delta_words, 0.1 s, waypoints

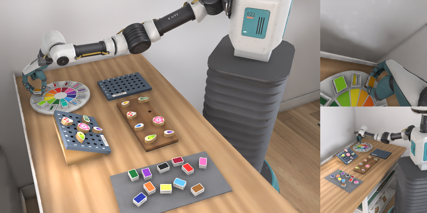R -490 663 1036, 0 100 0, -100 0 4, 28, tips 15 25 124, 24 69 125, 6 69 126, -10 43 56, -22 42 51. Base. Camera 703, 1 58 81, 100 -1 0

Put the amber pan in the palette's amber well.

R right 2 down 2 cw 1 close 14t500504499i500498499m499497499r500499504l501499503 B500500500
